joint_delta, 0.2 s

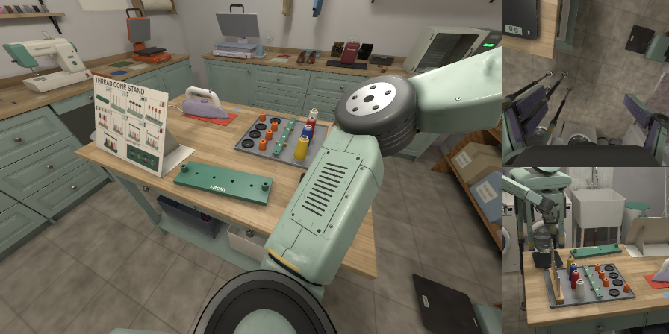R joints 19 118 61 90 58 115 56, 354 -411 1147, 0 0 -100, 0 -100 0, 120. Torso joints 618. Base. Head 11 44. Camera 237 15 1351, 70 13 -70, 18 -98 0

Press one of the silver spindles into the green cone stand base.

R501500501499500500500501 B497471523
